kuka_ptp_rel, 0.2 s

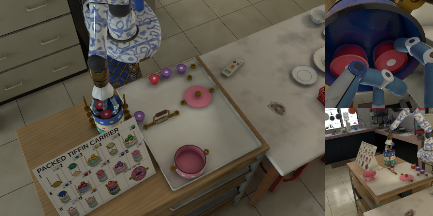R joints 34 25 0 111 5 30 -14, 465 -261 154, 21 -9 -97, 89 -39 23, 48, tips 0 28 102, 31 15 148, -30 16 148. Torso joints 581. Base. Camera 1308 -420 1419, -49 25 -84, 46 89 -1

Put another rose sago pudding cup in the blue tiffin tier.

GRIP(52.4)
SET_index({index_x 21.8, index_y 6.0, index_z 4.6})
SET_middle({middle_x -22.1, middle_y 5.1, middle_z 4.6})
